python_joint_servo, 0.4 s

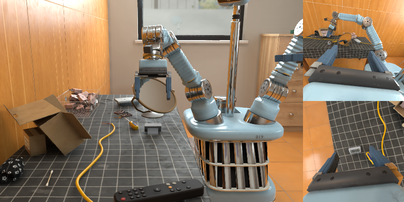R joints 34 25 29 63 -26 64 169, 626 -456 126, 47 0 -88, 0 -100 0, 94. L joints -1 3 -3 112 65 88 60, 393 75 235, -11 -99 -7, -99 12 -9, 94. Torso joints 202. Camera 1548 -466 326, -97 1 -23, 0 100 0
right.servo_j([0.599, 0.430, 0.504, 1.097, -0.458, 1.122, 2.950])
right.gripper.move(0.094)
left.servo_j([-0.017, 0.049, -0.055, 1.960, 1.130, 1.530, 1.052])
left.gripper.move(0.094)
torso.move(0.202)

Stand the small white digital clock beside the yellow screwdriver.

finish()
